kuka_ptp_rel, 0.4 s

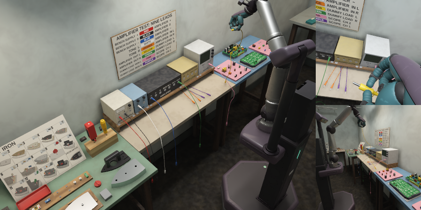R joints 18 3 -7 47 21 101 7, 430 -62 1330, -4 34 -94, 96 -25 -13, 0, tips 18 35 106, 19 55 108, 6 45 64, -10 43 57, -22 41 52. Torso joints 547. Base. Camera -482 1246 2113, 60 -46 -65, -65 -76 -6

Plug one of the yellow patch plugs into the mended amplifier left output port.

PTP_REL {A1 -7.08, A2 -6.49, A3 10.29, A4 17.94, A5 -14.83, A6 -11.92, A7 24.96}
GRIP(0.2)
SET_thumb({thumb_x 0.9, thumb_y 2.7, thumb_z -0.9})
SET_index({index_x 0.9, index_y -2.0, index_z -1.0})
SET_middle({middle_x 0.0, middle_y -1.0, middle_z 1.4})
SET_ring({ring_x 0.3, ring_y -0.3, ring_z 0.2})
SET_little({little_x 0.3, little_y -0.2, little_z 0.6})
